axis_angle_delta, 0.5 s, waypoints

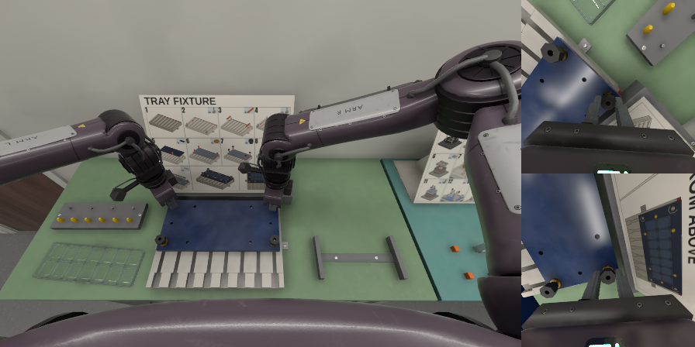R 443 -39 83, -1 0 -100, 98 -19 -1, 27. L 444 278 83, -1 -1 -100, 77 64 -1, 25. Base. Head 0 54. Camera 130 2 669, 58 0 -81, 0 -100 0

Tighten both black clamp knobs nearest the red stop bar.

right position: -0.1 0.0 0.0; rotation: 0.00 0.00 -1.00 67.8; gripper: 0.0
left position: 0.0 0.1 0.0; rotation: -0.01 -0.01 -1.00 67.9; gripper: 0.0
base: 0.0 0.0 0.0
